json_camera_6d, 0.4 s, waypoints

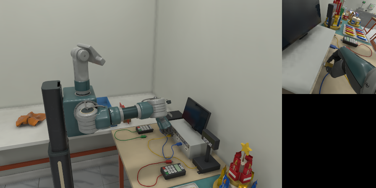R 195 260 1404, 36 81 46, 31 36 -88, 2, tips 10 37 122, 16 63 126, 7 45 63, -10 43 56, -22 41 51. Base. Camera 825, 2 -93 -38
{"arm": {"position": [0.195, 0.260, 1.404], "rotation": [0.882, -0.455, 0.121, 0.306, 0.358, -0.882], "gripper": 0.002, "thumb": [0.010, 0.037, 0.122], "index": [0.016, 0.063, 0.126], "middle": [0.007, 0.045, 0.063], "ring": [-0.010, 0.043, 0.056], "little": [-0.022, 0.041, 0.051]}, "base": [0.000, 0.000, 0.000]}

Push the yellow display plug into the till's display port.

{"arm": {"position": [0.130, 0.270, 1.377], "rotation": [0.877, -0.473, 0.090, 0.285, 0.360, -0.888], "gripper": 0.000, "thumb": [0.015, 0.040, 0.122], "index": [0.017, 0.053, 0.124], "middle": [0.007, 0.045, 0.062], "ring": [-0.010, 0.043, 0.056], "little": [-0.022, 0.042, 0.050]}, "base": [0.000, 0.000, -0.001]}
